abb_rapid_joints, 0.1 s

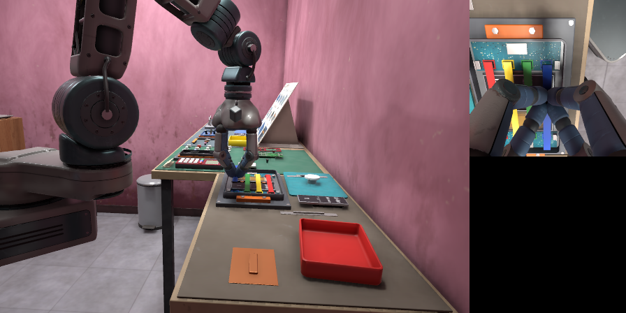R joints 58 -54 1 125 0 54 -95, 442 -160 55, 0 0 -100, -3 100 0, 4, tips 0 -13 156, 11 0 156, 0 10 156, -13 0 156. Torso joints 506. Base. Camera -26 -689 240, 64 74 -21, 76 -65 3
MoveAbsJ [58.0,-54.4,1.4,124.7,0.1,54.0,-95.2], vmax, fine, tool0;
g_MoveTo 4.0;
Set_thumb [0.0,-12.6,156.0];
Set_index [10.8,0.0,156.0];
Set_middle [0.0,10.4,156.0];
Set_ring [-12.7,0.0,156.0];
Set_torso [506.3];
Set_base [0.0,0.0,0.0];

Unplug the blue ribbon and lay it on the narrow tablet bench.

MoveAbsJ [57.9,-54.4,1.2,124.5,0.1,54.5,-95.2], vmax, fine, tool0;
g_MoveTo 0.0;
Set_thumb [0.0,-4.4,152.0];
Set_index [-2.0,0.0,148.8];
Set_middle [0.0,-2.2,149.0];
Set_ring [0.1,0.0,148.8];
